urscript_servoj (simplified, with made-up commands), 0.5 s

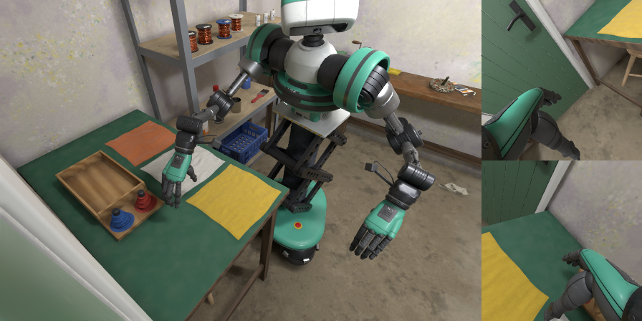R joints 55 9 -38 81 27 -78 14, 623 -16 874, 0 -1 -100, 91 41 -1, 96, tips 15 -12 123, 21 104 125, 4 106 125, -13 107 122, -27 101 104. L joints -30 26 50 130 57 -75 -15, 311 459 834, 0 0 -100, -100 0 0, 96, tips 15 12 123, 21 -106 124, 4 -106 125, -13 -107 122, -28 -104 102. Torso joints 227. Base. Camera 824 493 1488, -48 -55 -68, -74 67 -1
right: servoj([0.9665, 0.1624, -0.6622, 1.4081, 0.4647, -1.3556, 0.2369])
right: rq_move(0)
right: set_thumb([0.015, -0.012, 0.123])
right: set_index([0.021, 0.104, 0.125])
right: set_middle([0.004, 0.106, 0.125])
right: set_ring([-0.013, 0.107, 0.122])
right: set_little([-0.027, 0.101, 0.104])
left: servoj([-0.5223, 0.4514, 0.8744, 2.2661, 1.0021, -1.3034, -0.2624])
left: rq_move(0)
left: set_thumb([0.015, 0.012, 0.123])
left: set_index([0.021, -0.106, 0.124])
left: set_middle([0.004, -0.106, 0.125])
left: set_ring([-0.013, -0.107, 0.122])
left: set_little([-0.028, -0.104, 0.102])
set_torso([0.227])
set_base([0.000, 0.000, 0.0000])

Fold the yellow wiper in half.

right: servoj([0.8781, 0.2208, -0.6633, 1.5698, 0.4506, -1.3990, 0.2795])
right: rq_move(76)
right: set_thumb([0.015, 0.006, 0.124])
right: set_index([0.021, 0.090, 0.125])
right: set_middle([0.004, 0.090, 0.125])
right: set_ring([-0.013, 0.088, 0.122])
right: set_little([-0.028, 0.090, 0.109])
left: servoj([-0.4408, 0.5096, 0.6796, 2.3808, 0.8350, -1.3441, -0.0344])
left: rq_move(76)
left: set_thumb([0.015, -0.006, 0.124])
left: set_index([0.021, -0.089, 0.126])
left: set_middle([0.004, -0.090, 0.125])
left: set_ring([-0.013, -0.088, 0.122])
left: set_little([-0.028, -0.091, 0.109])
set_base([0.000, 0.000, 0.0004])
